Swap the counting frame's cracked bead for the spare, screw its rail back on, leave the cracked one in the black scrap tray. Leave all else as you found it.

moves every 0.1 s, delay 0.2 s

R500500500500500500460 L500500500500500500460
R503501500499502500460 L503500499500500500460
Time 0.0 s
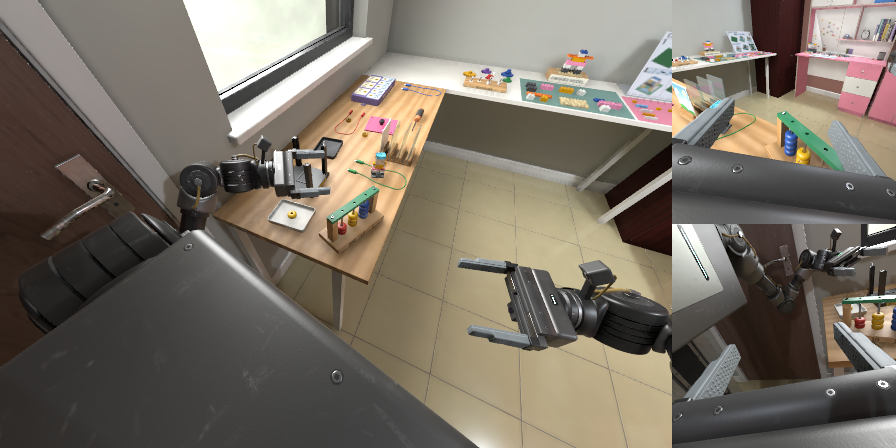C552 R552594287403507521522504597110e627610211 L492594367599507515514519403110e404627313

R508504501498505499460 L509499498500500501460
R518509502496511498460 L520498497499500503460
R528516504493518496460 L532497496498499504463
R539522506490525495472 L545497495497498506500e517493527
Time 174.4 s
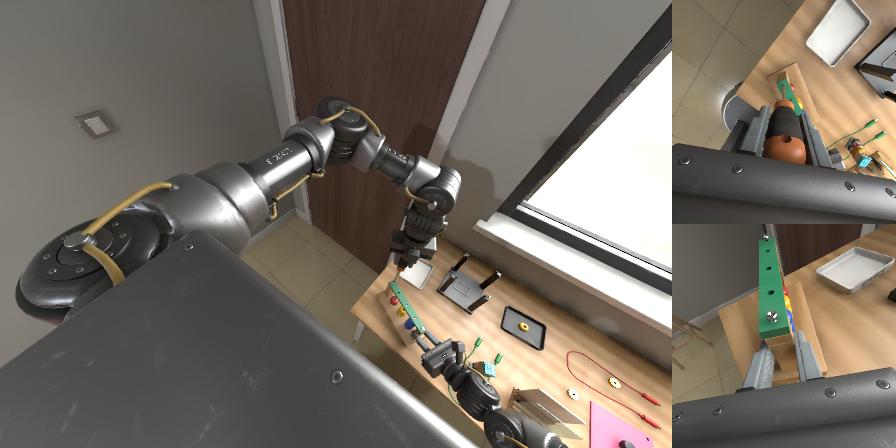C552 R565701296463547580591500542024e618620212 L549653332500600501599500486032e498560354

L499499500500434500500e503497499
L499500499500434500500e500500500
L499499499500435500500e500495500
L499500498499436500500e500503500
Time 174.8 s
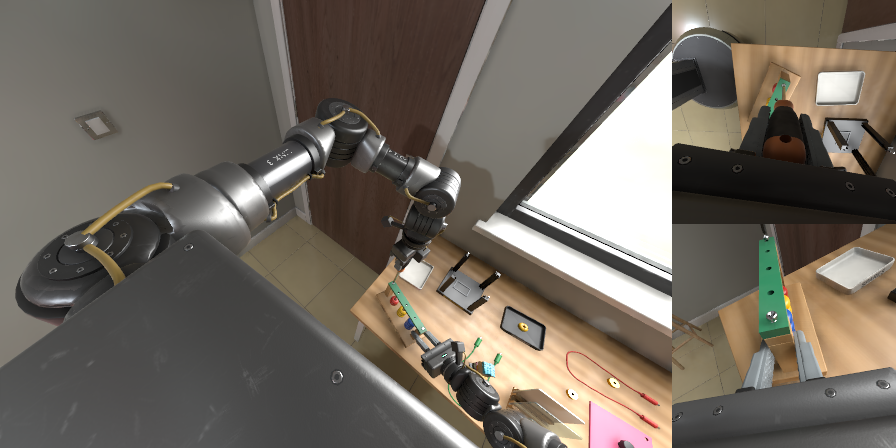C552 R565701296463547580591500542024e617620212 L548654332500600501573500568032e498560354

L499500500499445500500e498502501
L499501500500457500500e500499500
L500502500500475500500
L500503499
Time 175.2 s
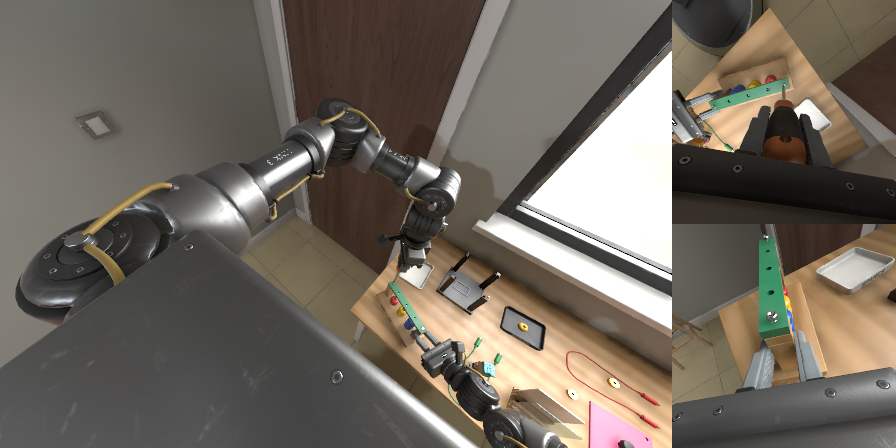C552 R565701297463547580591500542024e617620212 L548654332499600500502500600032e498560354

L500506499500498500500
L500506500
L499505500
hold
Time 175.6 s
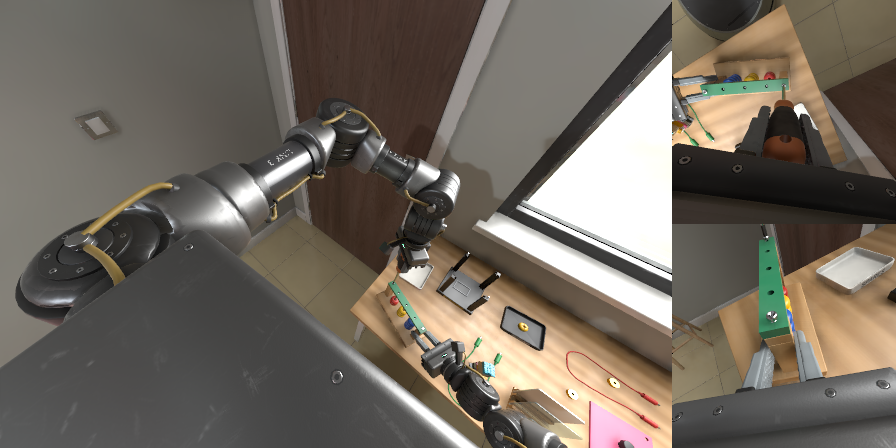C552 R565701297463547580591500542024e617620212 L548655332499600500487500599032e499560354

hold
hold
L499504501500524500500e503494499
L499503501500549500500e506489498
L499503501500563500500
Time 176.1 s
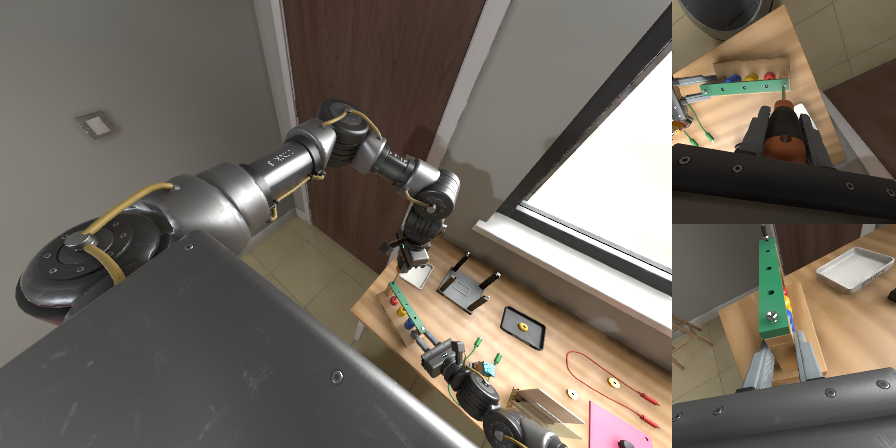C552 R565701297463547580591500541024e617620212 L548655332500600500487500599032e499560354

L500503501500565500500e507487497
L500503501500566500500
L500503501501566500500e509484494
L500503501501566500500
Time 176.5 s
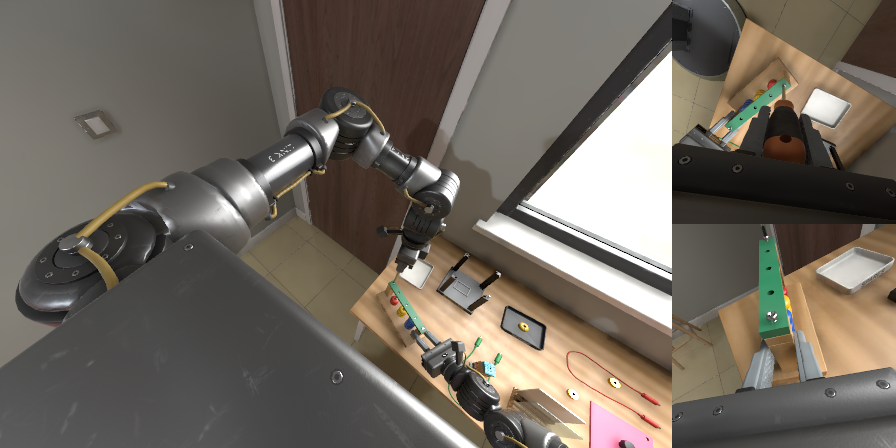C552 R565701297463547580591500541024e618620212 L548655332500600500556500583032e500555354

L501503501501566500500
L501503501501566500500e510487492
L501503500500566500500e506494495
L500503500500566500500
